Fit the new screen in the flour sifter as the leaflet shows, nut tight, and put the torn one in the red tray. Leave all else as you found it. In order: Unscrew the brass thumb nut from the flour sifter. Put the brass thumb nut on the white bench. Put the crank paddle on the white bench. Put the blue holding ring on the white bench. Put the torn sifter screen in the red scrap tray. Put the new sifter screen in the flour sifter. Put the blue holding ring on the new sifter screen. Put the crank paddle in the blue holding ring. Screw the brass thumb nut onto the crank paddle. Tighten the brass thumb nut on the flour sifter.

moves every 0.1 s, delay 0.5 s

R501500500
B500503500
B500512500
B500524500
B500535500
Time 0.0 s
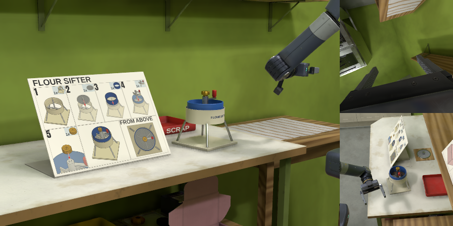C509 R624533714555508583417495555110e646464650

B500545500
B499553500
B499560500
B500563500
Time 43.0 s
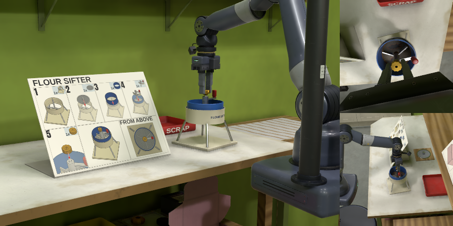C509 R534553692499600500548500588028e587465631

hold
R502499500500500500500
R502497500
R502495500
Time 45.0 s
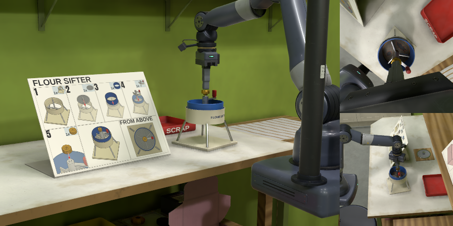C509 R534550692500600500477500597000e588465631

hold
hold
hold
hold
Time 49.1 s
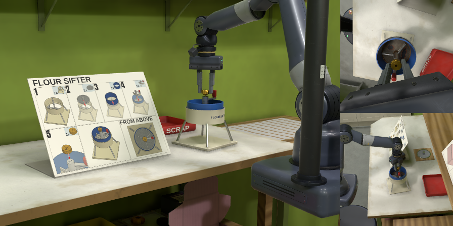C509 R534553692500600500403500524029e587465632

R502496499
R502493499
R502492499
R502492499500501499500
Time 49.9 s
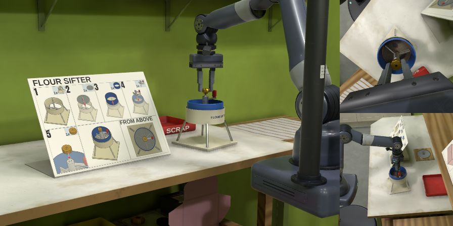C509 R534551692500600500403500476029e588465631

R506488495500518500500
R507491494500519500500
R508495493500519500500
R509499491500519500500
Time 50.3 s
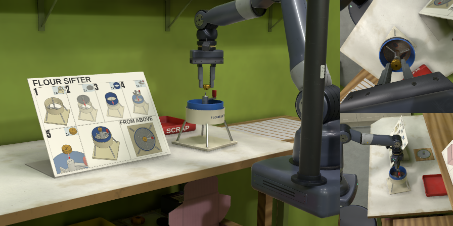C509 R534548691500600500402500483029e589465630

R511503489500519500500
R512506488500519500500
R514509487500519500500
R514510486500519500500
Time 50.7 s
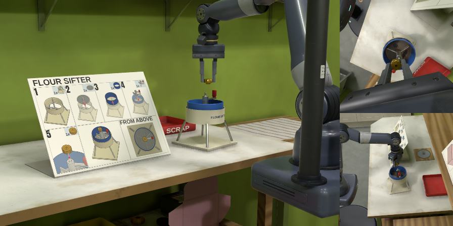C509 R536543690500600500400500510029e591463628

R514511486500519500500
R514511486500519500500
R514511487500518500500
R514511487500518500500
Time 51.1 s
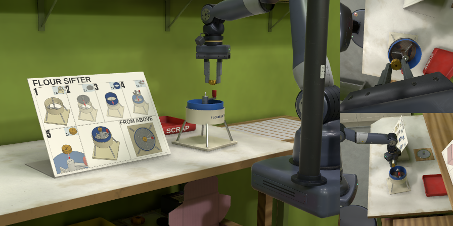C509 R540544685501600500407501538029e594462624

R513512487500519501500
R513513488500519501500
R512514489500519500500
R510514489500519500500
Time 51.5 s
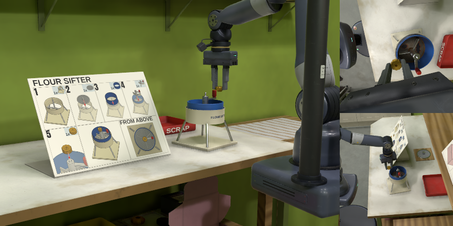C509 R546549679501600500422501563029e598460619

R510514490500519500500
R510515491500519500500
R509516492500519500500
R507516493500519500500
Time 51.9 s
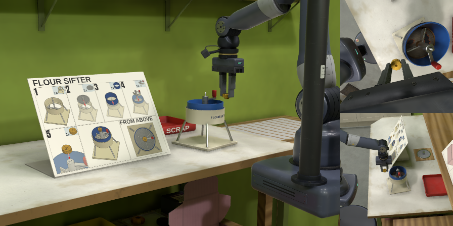C509 R552555674500600500443500582029e602459616

R506517493500519500500
R506517494500518500500
R506518495500518500500
R505519496500519500500
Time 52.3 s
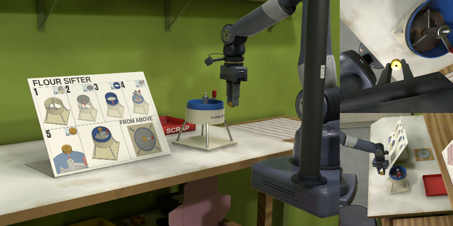C509 R556562669500600500473500596029e603459614

R504519497500519500500
R503520497500519500500
R502520498500519500500
R501521499500519500500
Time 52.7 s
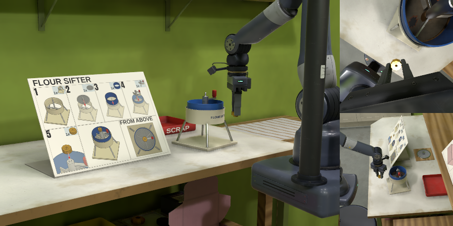C509 R558569667500600500498500600029e603459615

R501521499500519501500
R501521499501518501500
R501518500501516500500
R500515500500512500500
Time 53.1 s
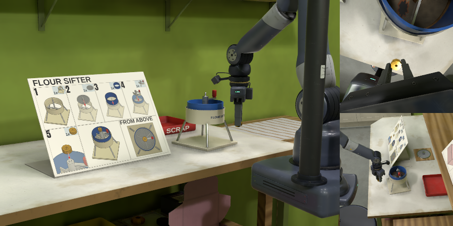C509 R560579665500600499530501595029e598460620

R500514500500507500500
R501512500500504500500
R501507500
hold
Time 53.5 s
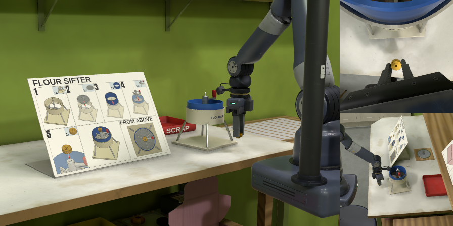C509 R560588665500600500555500583029e593462626

hold
hold
R500505500
R500510500
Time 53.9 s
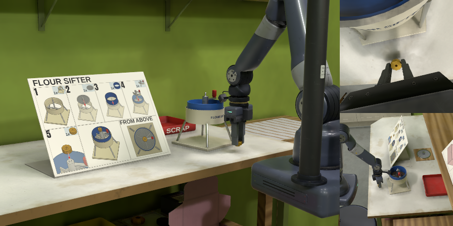C509 R560594665500600500564500577029e590464630

R500510500
R501507500
hold
hold
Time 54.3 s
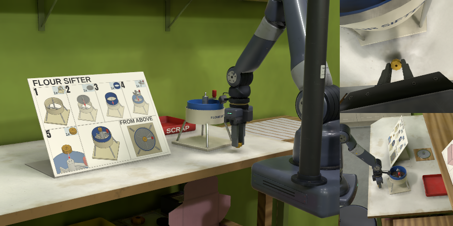C509 R560595665500600500564500577029e590464630

R501500500
hold
hold
hold
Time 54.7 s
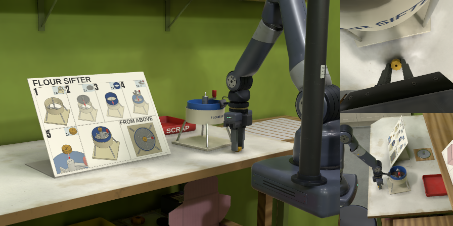C509 R560598665500600500564500577029e588465632

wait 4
R501499500500500500514
R501500500
hold
hold
R500499500
hold
hold
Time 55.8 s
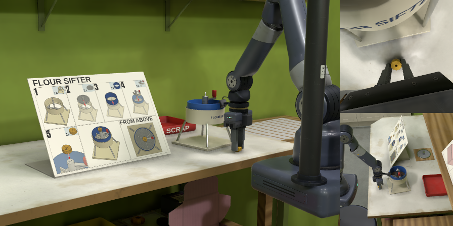C509 R560598665500600500564500577034e588465632

R501498500
R501491500
R501483499500500500495
R501479499501503501500
R501478500502507501500
R501474501504512501500
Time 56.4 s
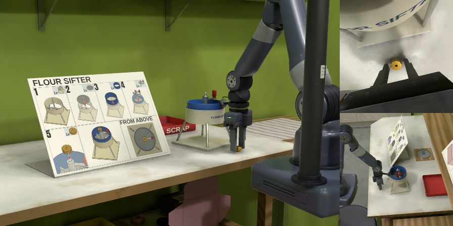C509 R560598665500600500564500577043e588465632

R500469502505515501500
R499466503505517501500
R498466504505518501500
R496468506505518501500
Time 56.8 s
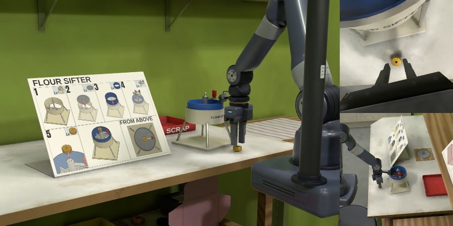C509 R560592665500600501565500576038e592463628

R494469509506517501500
R491471511506518501500
R489473512505518502500
R486475515505518502500
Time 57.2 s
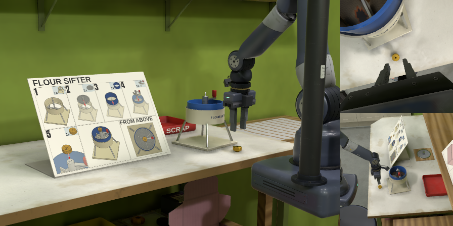C509 R560579666499600507579496561038e600459617

R484477517505517501500
R482479519506517501500
R481480521506518502500
R479482522506518502500
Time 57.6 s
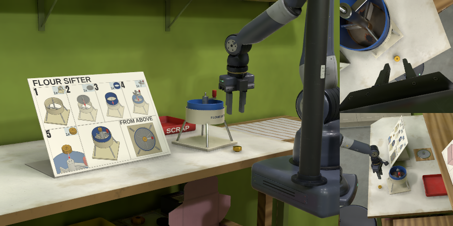C509 R556564670501599517594494534038e606458610

R478483523505517501500
R477483523505517501500
R479484522506517502500
R483491518506516502500
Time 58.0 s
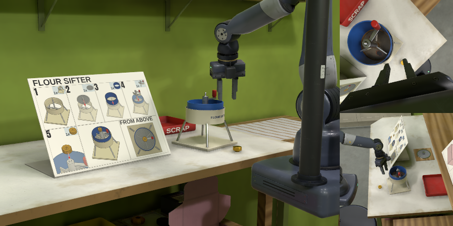C509 R550555676504597523599494511038e604458612

R488498514505515501500
R493505508504511501500
R498508503503507501500
R501505500501504501500
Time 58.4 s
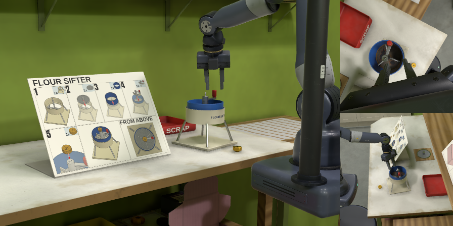C509 R540548686509595529599496484038e596460618

hold
R501499500500500500500
hold
R501501500
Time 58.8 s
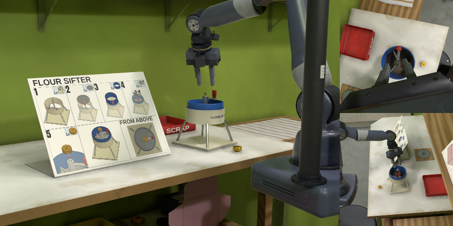C509 R534546692514593533593499462038e589463623

R501508500
R501516500
R501522500
R501525500
R501521500
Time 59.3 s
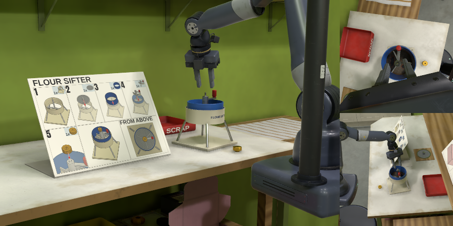C509 R534548692515593533591500459038e588463623

R501514500
R501508500
hold
hold
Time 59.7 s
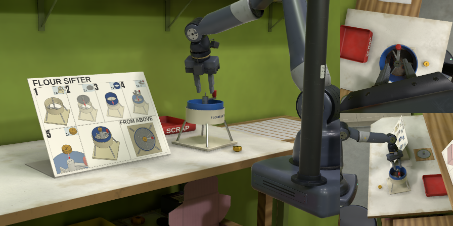C509 R534556692515593533591500459038e585464625

R501499500500500500463
hold
hold
hold
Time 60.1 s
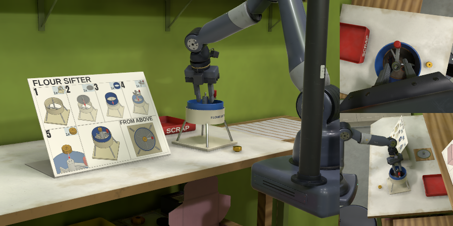C509 R534561692515593533591500459038e584465626

hold
hold
hold
hold
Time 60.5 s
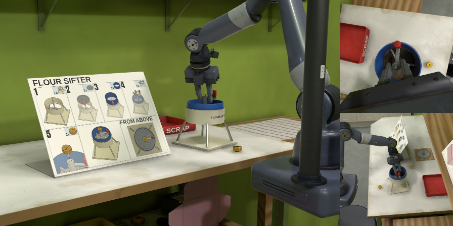C509 R534561692515593533591500459023e584465626

R501489499
R501478499
R501471500
R501470500
R501470500
R502470499
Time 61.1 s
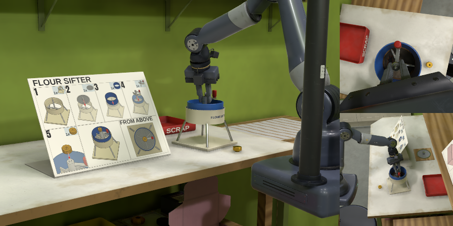C509 R534561692515593533591500459020e584465626

R502470499
R501470500500499500500
R500473499500494500500
R500476496500488500500
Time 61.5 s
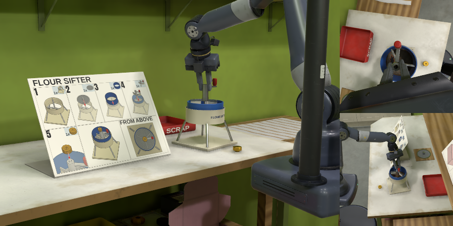C509 R534549692515593533591500459020e587463624

R499480490500484500500
R498486485500483500500
R497495478501482500500
R496504473500482500500
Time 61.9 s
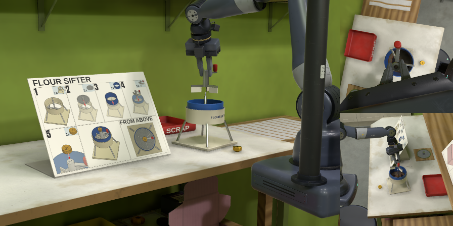C509 R534535692514593534593500463020e591461620

R496511468500482500500
R496514466500481500500
R496515465500481500500
R495515466499482500500
